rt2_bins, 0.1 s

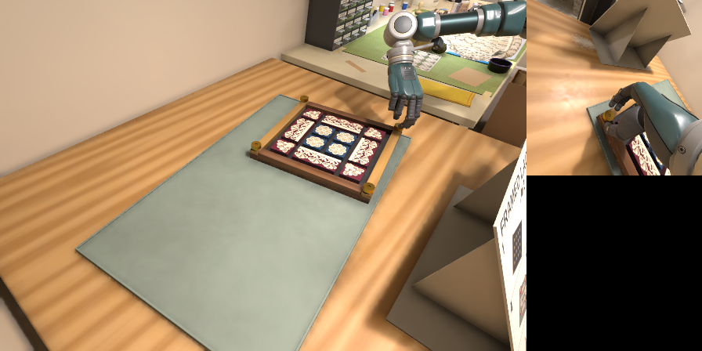R 470 -231 64, -3 4 -100, -65 76 5, 32, tips 15 24 124, 23 70 126, 6 70 125, -10 40 66, -21 39 59. Base. Camera 365 607 522, 40 -63 -66, -83 -56 3

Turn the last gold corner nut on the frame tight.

0 128 128 128 128 128 128 177 128 130 128 128 126 128 128 127 128 128 128 128 128 128 128 128 128 128
